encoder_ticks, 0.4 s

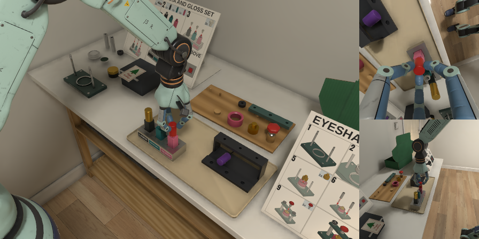R joints 0 27 105 0 41 -130, 473 1 128, 0 0 -100, -64 76 0, 21, tips 0 -18 147, 16 9 147, -16 10 147. Torso joints 284. Base. Camera 50 -519 766, 48 55 -68, 76 -65 0
2045,2359,3242,2045,2510,572,21,0,-18,147,16,9,147,-16,10,147,284,0,0,2048

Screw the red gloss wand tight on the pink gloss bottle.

2046,2360,3242,2048,2509,1084,4,0,-10,143,4,3,141,-5,2,141,284,0,0,2048
